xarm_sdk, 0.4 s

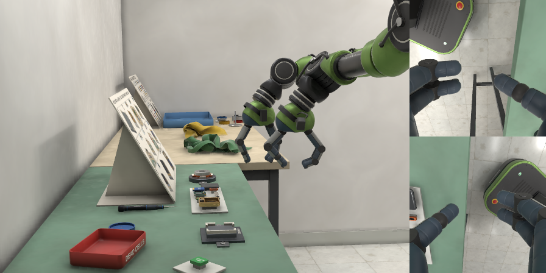R 441 -35 85, 1 0 -100, -75 -67 -1, 45, tips 0 -32 145, 12 31 147, -12 31 147. L 294 99 93, 0 0 -100, 92 39 0, 34, tips 0 26 129, 12 -25 131, -12 -25 131. Base. Camera -94 1290 356, 46 -87 -15, -89 -46 -2
right.set_servo_cartesian([441.1, -35.3, 85.1, -179.7, -0.2, -48.2])
right.set_gripper_position(305)
right.move_thumb(0.0, -31.7, 145.3)
right.move_index(11.5, 30.7, 146.7)
right.move_middle(-11.5, 30.7, 146.7)
left.set_servo_cartesian([294.4, 99.2, 93.4, 179.9, -0.2, 112.9])
left.set_gripper_position(232)
left.move_thumb(0.0, 26.2, 129.2)
left.move_index(11.5, -25.3, 130.6)
left.move_middle(-11.5, -25.3, 130.6)
base.move(0.0, 0.0, 0.0)

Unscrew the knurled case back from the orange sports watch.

right.set_servo_cartesian([442.3, -35.7, 84.4, -179.7, -0.2, -48.2])
right.set_gripper_position(306)
right.move_thumb(0.0, -32.0, 145.3)
right.move_index(11.5, 31.0, 146.8)
right.move_middle(-11.5, 31.0, 146.8)
left.set_servo_cartesian([295.6, 98.9, 92.9, 179.9, -0.2, 112.9])
left.set_gripper_position(233)
left.move_thumb(0.0, 26.4, 129.3)
left.move_index(11.5, -25.2, 130.7)
left.move_middle(-11.5, -25.2, 130.7)
base.move(97.9, -49.2, 4.9)
